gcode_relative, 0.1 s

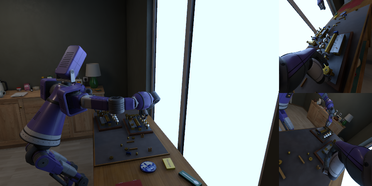R 472 -427 205, 0 0 -100, 18 98 0, 0, tips 17 39 106, 19 51 108, 6 43 68, -10 41 61. L 464 205 95, 2 0 -100, -43 90 0, 30, tips 15 -24 124, 24 -69 126, 7 -69 125, -10 -40 66. Base. Camera -410 -1273 748, 68 68 -27, 71 -70 0

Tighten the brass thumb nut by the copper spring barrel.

T2 G91 G1 X-0.4 Y0.2 Z0.3 A-0.1 B0.1 C7.3 S30.1
